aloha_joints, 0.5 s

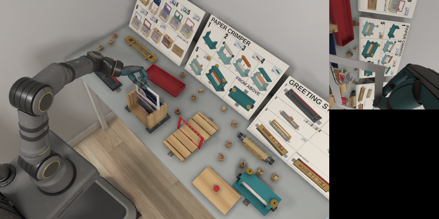R joints -4 16 12 109 -83 62 56, 516 -66 228, -7 -81 -58, 98 -16 10, 0, tips 12 32 105, 14 43 105, 5 37 59. Torso joints 542. Base. Camera 55 -513 1079, 42 32 -85, 61 -79 1
[-0.067, 0.274, 0.208, 1.908, -1.441, 1.090, 0.979, 0.00, 0.012, 0.032, 0.105, 0.014, 0.043, 0.105, 0.005, 0.037, 0.059, 0.542, 0.000, 0.000, 0.000]

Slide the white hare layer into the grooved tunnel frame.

[-0.112, 0.254, 0.232, 1.974, -1.441, 1.145, 1.049, 0.00, 0.013, 0.035, 0.104, 0.014, 0.043, 0.106, 0.005, 0.037, 0.059, 0.542, 0.000, 0.000, 0.000]
